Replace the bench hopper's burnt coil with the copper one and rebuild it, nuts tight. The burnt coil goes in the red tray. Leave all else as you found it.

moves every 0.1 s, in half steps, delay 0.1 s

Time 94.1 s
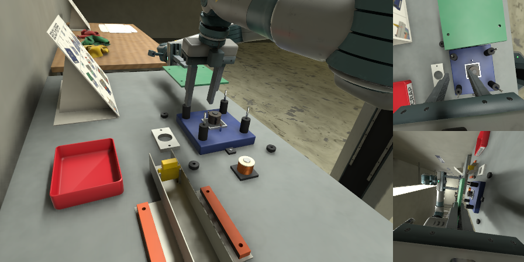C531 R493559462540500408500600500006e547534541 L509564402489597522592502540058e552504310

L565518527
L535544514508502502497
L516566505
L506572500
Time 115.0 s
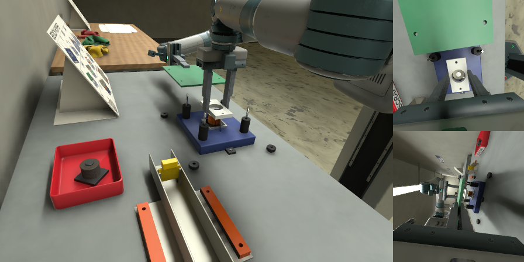C531 R493559462540500408500600500006e547535542 L517572405500600500592500539055e546505325

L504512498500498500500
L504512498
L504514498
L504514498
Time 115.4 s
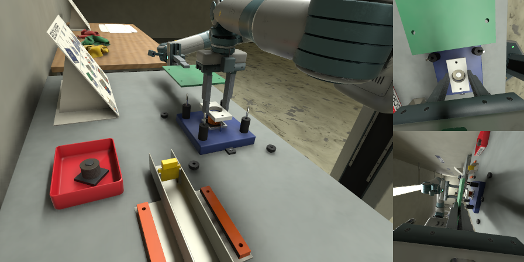C531 R493559462540500408500600500006e547535542 L518575405500600500592500540055e546506325

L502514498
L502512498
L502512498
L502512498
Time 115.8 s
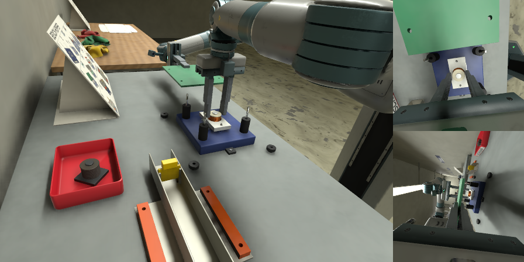C531 R493559462540500408500600500006e547535542 L517577405501600500592500540044e546508325

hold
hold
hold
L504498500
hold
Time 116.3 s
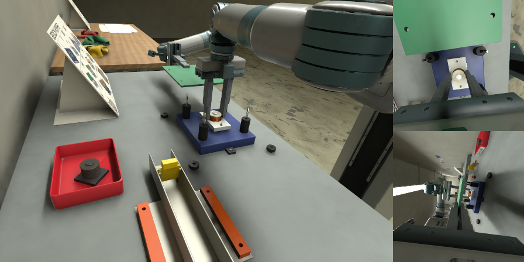C531 R493559462540500408500600500006e547535542 L518578405500600500592500540044e546509325

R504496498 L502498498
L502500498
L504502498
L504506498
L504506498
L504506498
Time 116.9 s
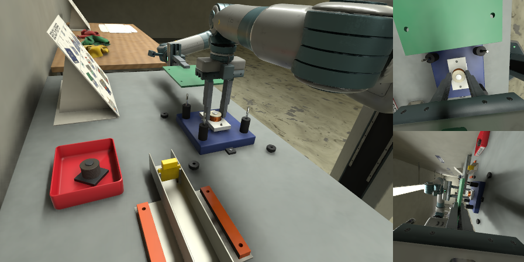C531 R493559462540500408500600500006e547535542 L518579405500600500592500540044e546509325

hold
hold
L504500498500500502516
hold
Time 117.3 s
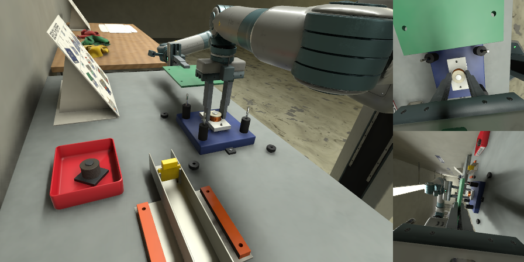C531 R493559462540500408500600500006e547535542 L518579405500600500592500540052e546510324

hold
L502498500
L502492500
L502470500
R504492496 L502444496
